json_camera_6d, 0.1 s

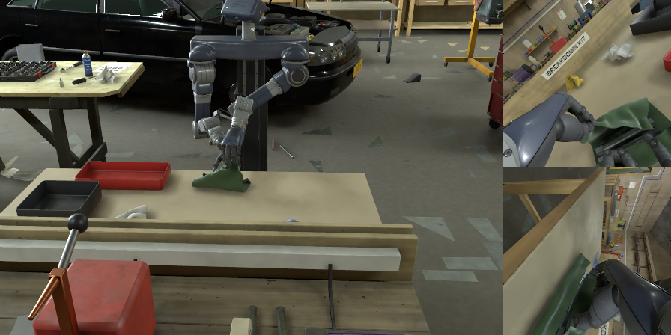R -105 14 2016, -22 87 -44, 96 11 -27, 53, tips 15 1 124, 15 93 125, 6 43 74, -10 40 66, -21 39 60. L -91 -20 1934, -4 95 31, 32 -28 90, 0, tips 16 -45 124, 25 -48 125, 7 -51 126, -11 -43 56, -22 -42 51. Base. Camera 1744, -1 -90 -43
{"right": {"position": [-0.105, 0.014, 2.016], "rotation": [0.181, 0.480, 0.859, 0.958, 0.113, -0.265], "gripper": 0.053, "thumb": [0.015, 0.001, 0.124], "index": [0.015, 0.093, 0.125], "middle": [0.006, 0.043, 0.074], "ring": [-0.010, 0.040, 0.066], "little": [-0.021, 0.039, 0.060]}, "left": {"position": [-0.091, -0.020, 1.934], "rotation": [-0.946, -0.135, 0.293, 0.321, -0.280, 0.905], "gripper": 0.000, "thumb": [0.016, -0.045, 0.124], "index": [0.025, -0.048, 0.125], "middle": [0.007, -0.051, 0.126], "ring": [-0.011, -0.043, 0.056], "little": [-0.022, -0.042, 0.051]}, "base": [0.000, 0.000, 0.000]}

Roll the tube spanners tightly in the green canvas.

{"right": {"position": [-0.101, 0.008, 2.025], "rotation": [0.184, 0.461, 0.868, 0.958, 0.114, -0.264], "gripper": 0.053, "thumb": [0.015, 0.001, 0.124], "index": [0.015, 0.093, 0.125], "middle": [0.006, 0.043, 0.074], "ring": [-0.010, 0.040, 0.066], "little": [-0.021, 0.039, 0.060]}, "left": {"position": [-0.084, -0.024, 1.944], "rotation": [-0.948, -0.129, 0.291, 0.314, -0.234, 0.920], "gripper": 0.000, "thumb": [0.017, -0.057, 0.120], "index": [0.022, -0.041, 0.122], "middle": [0.006, -0.042, 0.122], "ring": [-0.011, -0.043, 0.055], "little": [-0.021, -0.041, 0.051]}, "base": [0.000, 0.000, 0.000]}
